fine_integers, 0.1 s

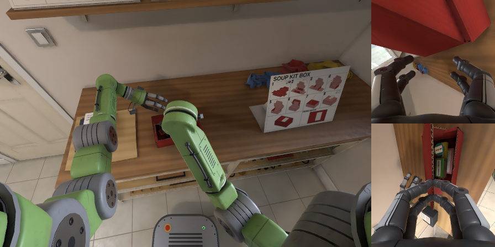R 475 51 229, 57 15 -81, -79 -20 -59, 0, tips 18 -6 146, 18 6 146, -18 4 147, -18 -6 148. L 643 128 130, 5 -81 -58, 46 53 -71, 79, tips 19 47 146, 18 -47 146, -18 -47 147, -18 47 146. Base. Head 0 55. Camera 106 1 744, 57 0 -82, 0 -100 0
47501,5066,22949,-20491,15977,-5143,0,1826,-556,14646,1842,597,14649,-1842,449,14651,-1842,-643,14809,64287,12789,13031,5782,25141,-12777,7856,1855,4739,14645,1842,-4717,14638,-1842,-4726,14669,-1842,4722,14620,0,0,0,1,9608

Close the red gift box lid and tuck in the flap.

47581,5075,22841,-20493,15994,-5153,0,1827,-30,14356,1842,-260,14274,-1842,-497,14224,-1842,591,14272,63922,10364,11233,5653,25171,-12763,7904,1854,4793,14638,1842,-4744,14638,-1842,-4751,14669,-1842,4742,14621,0,-2,-1,-5,9605
